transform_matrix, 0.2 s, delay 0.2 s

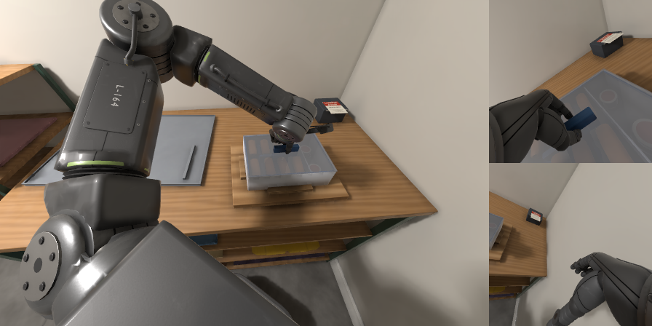R 398 -318 389, 0 0 -100, 100 0 0, 81, tips 13 -10 103, 18 89 104, 3 90 105, -11 90 102, -24 88 86. L 509 137 110, 11 -13 -98, -79 -62 0, 5, tips 13 -26 103, 13 -50 104, 6 -38 52, -8 -36 47, -19 -35 42. Base. Head 33 48. Camera 117 41 468, 56 36 -75, 54 -84 0
right matrix: 0.000 1.000 -0.001 0.398 1.000 0.000 0.002 -0.318 0.002 -0.001 -1.000 0.389; gripper: 0.081; thumb: 0.013 -0.010 0.103; index: 0.018 0.089 0.104; middle: 0.003 0.090 0.105; ring: -0.011 0.090 0.102; little: -0.024 0.088 0.086
left matrix: 0.609 -0.786 0.109 0.509 -0.774 -0.619 -0.135 0.137 0.173 -0.002 -0.985 0.110; gripper: 0.005; thumb: 0.013 -0.026 0.103; index: 0.013 -0.050 0.104; middle: 0.006 -0.038 0.052; ring: -0.008 -0.036 0.047; little: -0.019 -0.035 0.042
base: 0.000 0.000 0.000
head: 0.573 0.844

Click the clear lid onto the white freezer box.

right matrix: 0.000 1.000 -0.003 0.399 1.000 0.000 0.001 -0.317 0.001 -0.003 -1.000 0.389
left matrix: 0.611 -0.785 0.097 0.504 -0.769 -0.618 -0.163 0.138 0.188 0.025 -0.982 0.139; gripper: 0.012; thumb: 0.013 -0.021 0.103; index: 0.014 -0.057 0.105; middle: 0.006 -0.038 0.053; little: -0.018 -0.035 0.042
